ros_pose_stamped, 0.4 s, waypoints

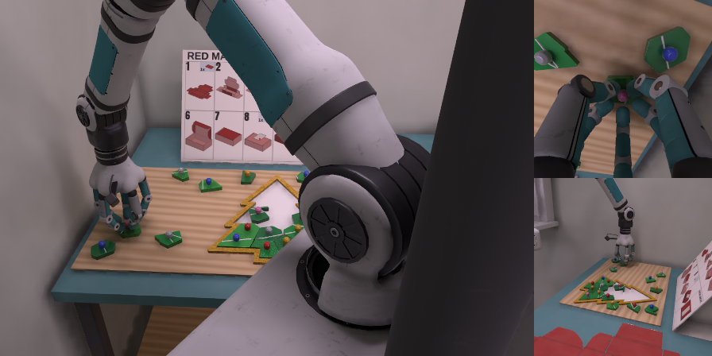R 613 -58 824, 0 0 -100, 100 -8 0, 23, tips 0 -19 147, 19 -6 147, 11 16 147, -11 16 147, -19 -6 147. Base. Camera -73 354 1412, 51 -67 -55, -80 -60 0
pose: {position: {x: 0.6127, y: -0.0579, z: 0.8238}, orientation: {x: -0.736, y: -0.677, z: 0.002, w: 0.001}}
gripper: {position: 0.0228}
thumb: {thumb_x: 0.0000, thumb_y: -0.0193, thumb_z: 0.1467}
index: {index_x: 0.0193, index_y: -0.0061, index_z: 0.1466}
middle: {middle_x: 0.0114, middle_y: 0.0159, middle_z: 0.1468}
ring: {ring_x: -0.0113, ring_y: 0.0156, ring_z: 0.1472}
little: {little_x: -0.0187, little_y: -0.0062, little_z: 0.1469}
base: {forward: 0.0000, left: 0.0000, turn_left: 0.000}

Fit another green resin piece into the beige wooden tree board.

pose: {position: {x: 0.6128, y: -0.0578, z: 0.8146}, orientation: {x: -0.736, y: -0.677, z: 0.001, w: -0.001}}
gripper: {position: 0.0000}
thumb: {thumb_x: 0.0000, thumb_y: -0.0107, thumb_z: 0.1468}
index: {index_x: 0.0110, index_y: -0.0040, index_z: 0.1468}
middle: {middle_x: 0.0065, middle_y: 0.0083, middle_z: 0.1470}
ring: {ring_x: -0.0049, ring_y: 0.0074, ring_z: 0.1474}
little: {little_x: -0.0094, little_y: -0.0030, little_z: 0.1471}
base: {forward: 0.0000, left: -0.0001, turn_left: 0.000}
